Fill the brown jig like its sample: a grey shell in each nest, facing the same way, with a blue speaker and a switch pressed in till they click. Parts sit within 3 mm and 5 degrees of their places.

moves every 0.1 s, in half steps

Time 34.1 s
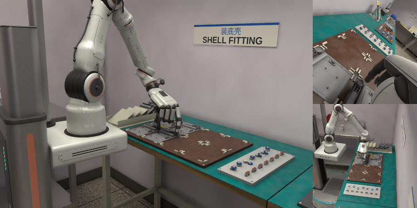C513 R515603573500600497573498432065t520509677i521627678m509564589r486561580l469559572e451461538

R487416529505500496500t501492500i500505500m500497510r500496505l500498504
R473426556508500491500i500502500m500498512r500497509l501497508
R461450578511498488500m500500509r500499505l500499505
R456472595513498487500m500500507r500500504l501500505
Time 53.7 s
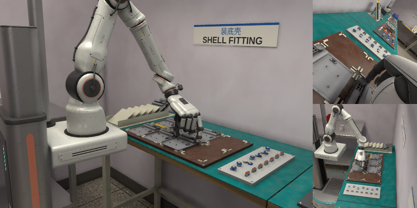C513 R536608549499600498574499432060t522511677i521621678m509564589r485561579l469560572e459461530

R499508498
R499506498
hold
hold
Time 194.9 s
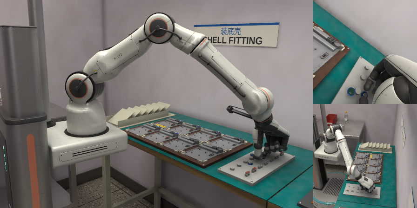C513 R608615508500600500574500568006t525547654i526586656m509562605r486557594l469556584e504491497

Rt500505500i500495500
hold
Rt499504500i500495500
Rt500502498i500497498m500500499r500500499
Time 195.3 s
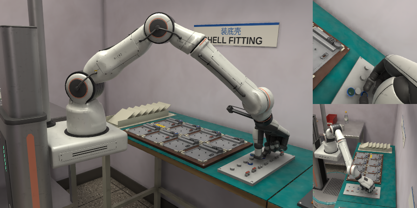C513 R608614508500600500574500568002t524549655i525584657m509562605r486557594l469556584e504491497

Rt501506497i501494497m500500496r500500496l501500497
Rt502509495i502491495m500500495l501501496
Ri502492496m500500495r500500496
Ri501491496m500500495r500500496l501501496
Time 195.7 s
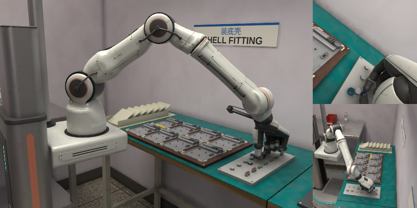C513 R608615508500600500574500568002t525549655i526584657m509562600r486557589l470557580e504491497

Ri501491496m500500496r500500496
Rm500500496r500501496l501501497
R498496501m500500496r500501496l500501497
R497484500
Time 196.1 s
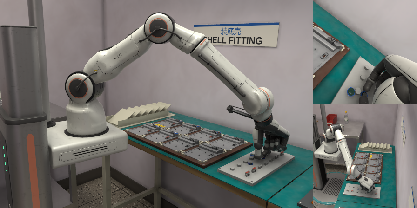C513 R608614508500600500574500568002t525549655i525583657m509562594r486558584l470558576e504491497

R496470501m500500496r500501496l500501497
R485452507500508500500
R474444516498518501500m500501497r499501497l500501497
R465454523495526504500
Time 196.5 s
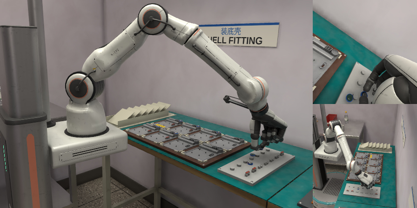C513 R605605510500600500580501561003t525549655i525583657m509562590r486559581l469559573e498484499

R460474527492530509500m500502498r499502498
R456490528490532513500
R459494528487530513500
R462496526486528511500
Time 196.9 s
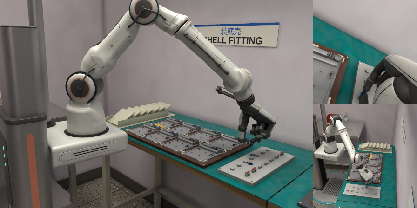C513 R595603516490599494591511540003t525549655i525583657m509564589r485560579l469559572e490476506

R466496525486526511500
R466498525486524511500
R465500523486526509500
R462498523487528506500
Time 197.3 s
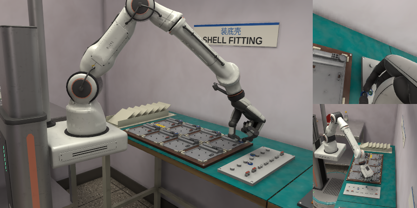C513 R587603521482598488596520520003t525549655i525583657m509564589r485560579l469559572e485472512

R461498524487528503500
R458498524489528499500
R455500527492530496500
R453498525495532494500
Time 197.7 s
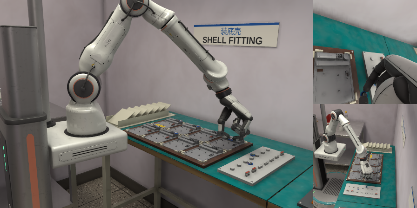C513 R578603526480597487598519497003t525549655i525583657m509564589r485560579l469559572e479468517

R452498526495532491500
R449498526498532488500
R449498526500534487500
R451498525503534487500
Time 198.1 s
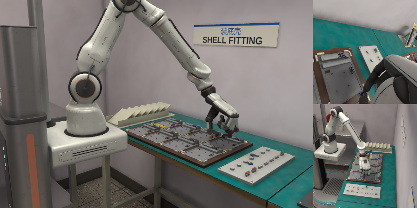C513 R568602532487599491595510472003t525549655i525583657m509564589r485560579l469559572e472464521

R450500528504534486500
R451500525504534486500
R451500525506534488500
R449500526505534491500
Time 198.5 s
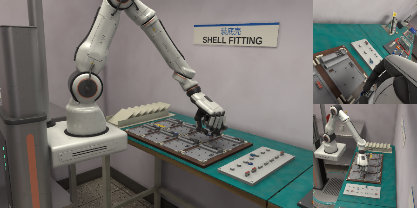C513 R558602538496600497586502449003t525549655i525583657m509564589r485560579l469559572e465462524

R450502528506534492500
R452506526505534493500
R455514524503532497500
R465528518503524500500
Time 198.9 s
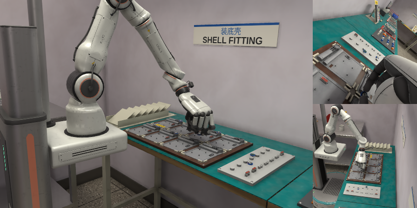C513 R549603543501600500573499432003t525549655i525583657m509564589r485560579l469559572e462462527

R479540512501516502500
R489534506
R496520501
R499508498
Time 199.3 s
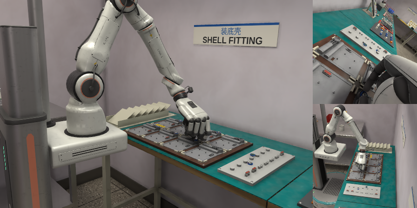C513 R546611544500600500568500427003t525549655i525583657m509564589r485560579l469559572e466464531

hold
Rt500508496i501493497r500502500
Rt500506497i501495498r500502499
Rt500505498i501496498r500501500
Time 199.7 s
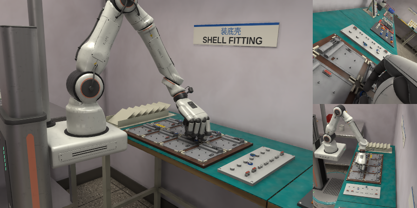C513 R546611544500600500568500427003t524549655i525583657m509564589r486561579l469559572e467464531

Rm500500501
Rl500500501
R500500497r500500501
hold
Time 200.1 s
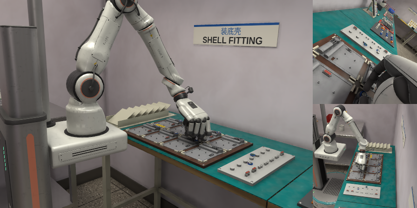C513 R546611544500600500568500427003t524549655i526583657m509564590r486561580l468559573e467464531

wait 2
Rt500502499i500498499
R499498498t500499500i500499500
Ri500501500
R497496500t500498500i500502500
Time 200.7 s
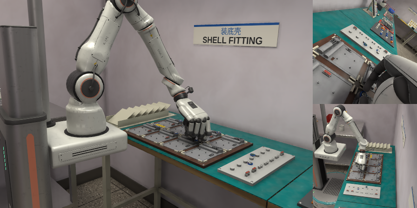C513 R546611544500600500568500427004t524549655i526583657m509564590r486561580l468559573e467464531

R495488504t500497500i500504500m500500501
R489480509t500492500i499508500m500499507r500497504l500499502
R481486518i499508500m500499508r500498504l501496505
R473496524m500500508r500498510l502496506
